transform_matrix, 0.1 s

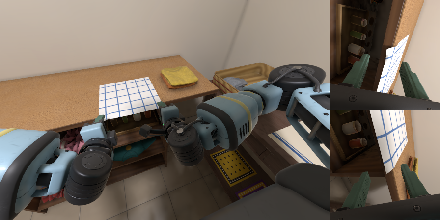R 541 -120 859, 93 0 -36, 36 0 93, 54. L 541 89 857, 93 1 -38, 38 0 93, 53. Base. Head -19 45. Camera 226 -26 1192, 67 -23 -70, -32 -95 0
right matrix: 0.001 0.364 0.931 0.541 1.000 0.001 -0.002 -0.120 -0.001 0.931 -0.364 0.859; gripper: 0.054
left matrix: -0.011 0.378 0.926 0.541 1.000 -0.001 0.012 0.089 0.006 0.926 -0.378 0.857; gripper: 0.053
base: 0.000 0.000 0.000
head: -0.329 0.781

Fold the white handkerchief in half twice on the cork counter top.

right matrix: 0.001 0.363 0.932 0.566 1.000 0.000 -0.001 -0.120 0.000 0.932 -0.363 0.860
left matrix: -0.011 0.372 0.928 0.565 1.000 0.002 0.011 0.089 0.003 0.928 -0.372 0.857
head: -0.326 0.781
